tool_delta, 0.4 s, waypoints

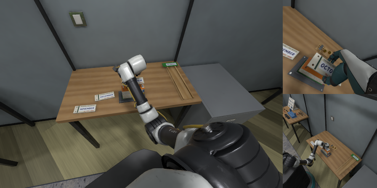R -47 509 540, 0 100 0, -18 0 98, 52, tips 16 12 124, 24 78 125, 6 78 125, -10 43 56, -22 42 51. Base. Head -34 49. Camera 662, 1 77 64, 100 -1 0

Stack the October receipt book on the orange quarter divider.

R512500508500499501485t501513499i499494500m500494499r500500500l500500500 B500500500 E500500
